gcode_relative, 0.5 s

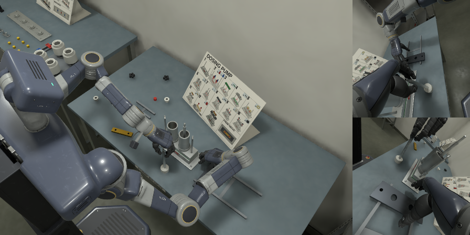R 497 -319 924, 0 0 -100, -4 100 0, 96, tips 15 -12 123, 21 104 125, 4 106 125, -12 107 122, -28 103 103. L 376 -146 1015, -1 0 -100, -50 87 0, 13, tips 15 -32 125, 24 -61 126, 6 -61 125, -10 -40 66, -22 -39 59. Base. Camera -69 -629 2123, 45 41 -79, 67 -74 0

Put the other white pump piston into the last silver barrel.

T2 G91 G1 X0.0 Y0.0 Z0.0 A0.0 B0.0 C0.0 S0.0
T2 M100 (thumb) 0.0 -3.8 -0.6
T2 M100 (index) -0.6 4.3 -0.5
T2 M100 (middle) 0.0 3.7 -0.7
